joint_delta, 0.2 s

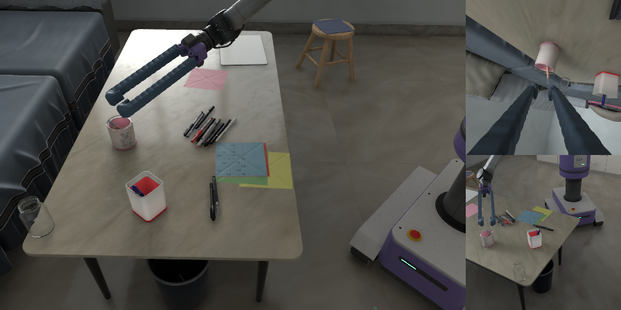R joints 67 85 50 97 58 38, 782 -864 647, 95 -7 -30, 2 99 -17, 36. Torso joints 15. Camera 1172 7 1264, -52 -53 -68, -72 70 1

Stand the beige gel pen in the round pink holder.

R513471522468517554500
